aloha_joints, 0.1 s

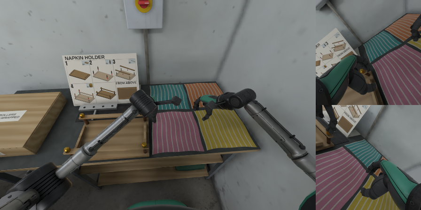R joints 10 45 -13 112 45 -64 11, 480 -241 119, 1 10 -99, 96 28 4, 50, tips 15 14 124, 23 79 125, 6 79 125, -10 40 66, -21 39 60. L joints 33 15 -50 108 6 -88 55, 468 -16 141, 3 -10 -99, -100 0 -3, 50, tips 15 -14 124, 24 -79 125, 7 -80 125, -10 -40 66, -22 -39 59. Torso joints 336. Base. Head -4 44. Camera 101 -6 593, 69 -5 -73, -7 -100 0
[0.573, 0.264, -0.872, 1.890, 0.103, -1.533, 0.959, 0.52, 0.015, -0.014, 0.124, 0.024, -0.079, 0.125, 0.007, -0.080, 0.125, -0.010, -0.040, 0.066, -0.022, -0.039, 0.059, 0.178, 0.780, -0.234, 1.948, 0.792, -1.116, 0.188, 0.52, 0.015, 0.014, 0.124, 0.023, 0.079, 0.125, 0.006, 0.079, 0.125, -0.010, 0.040, 0.066, -0.021, 0.039, 0.060, 0.336, 0.000, 0.000, 0.000, -0.070, 0.768]

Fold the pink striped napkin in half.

[0.556, 0.228, -0.909, 1.826, 0.056, -1.482, 0.987, 0.52, 0.015, -0.014, 0.124, 0.024, -0.079, 0.125, 0.007, -0.080, 0.125, -0.010, -0.040, 0.065, -0.021, -0.039, 0.058, 0.120, 0.734, -0.230, 1.976, 0.644, -1.107, 0.343, 0.52, 0.015, 0.014, 0.124, 0.023, 0.079, 0.125, 0.006, 0.080, 0.125, -0.010, 0.040, 0.066, -0.022, 0.039, 0.060, 0.336, 0.000, 0.000, 0.000, -0.069, 0.768]
